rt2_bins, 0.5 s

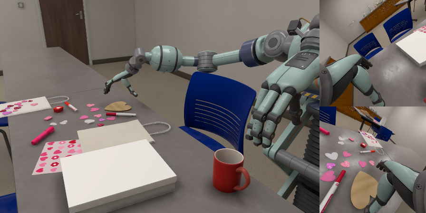R 495 -738 62, 1 3 -100, 64 -77 -2, 96, tips 15 -35 108, 21 128 109, 4 129 110, -13 129 106. L 545 128 276, 0 0 -100, -100 0 0, 96, tips 15 12 123, 21 -106 124, 4 -106 125, -13 -107 122. Camera 931 378 480, -47 -80 -37, -86 51 -1

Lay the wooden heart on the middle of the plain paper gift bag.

0 129 129 122 128 128 128 0 128 128 128 128 128 128 128 128 128 128 128 128 127 127 129 128 128 128 0 128 128 128 128 128 128 128 128 128 128 128 128
